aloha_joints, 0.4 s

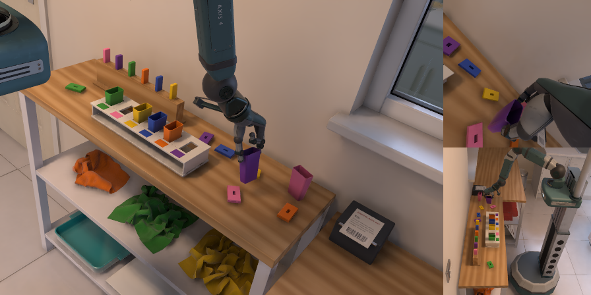R joints 26 68 99 -26 -23, 567 -250 121, -4 -25 -97, 99 -14 0, 33, tips 15 13 125, 15 77 126, 6 44 65. Torso joints 936. Camera -194 -680 737, 67 46 -58, 64 -75 15
[0.460, 1.182, 1.728, -0.454, -0.406, 0.34, 0.015, 0.013, 0.125, 0.015, 0.077, 0.126, 0.006, 0.044, 0.065, 0.936]

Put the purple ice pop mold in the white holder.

[0.311, 1.056, 1.956, -0.523, -0.313, 0.19, 0.015, 0.018, 0.124, 0.015, 0.071, 0.125, 0.006, 0.044, 0.065, 0.936]
